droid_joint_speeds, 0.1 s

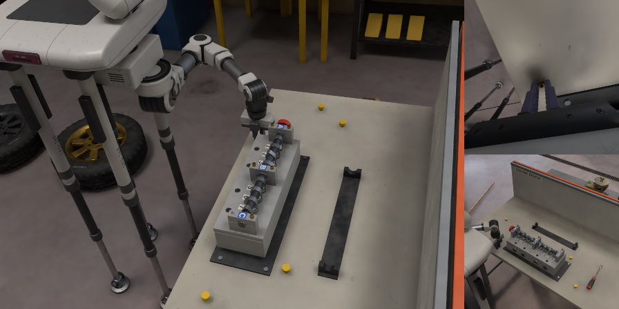R joints -96 86 95 137 97 90 49, 530 144 836, 0 0 -100, 100 -1 0, 14. Torso joints 616. Base. Camera 1005 -1088 1997, -32 66 -68, 93 34 -11

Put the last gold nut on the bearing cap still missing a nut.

[0.00, 0.00, 0.00, 0.00, 0.00, 0.00, 0.00, 1.00, 0.000, 0.000, 0.000, 0.00]
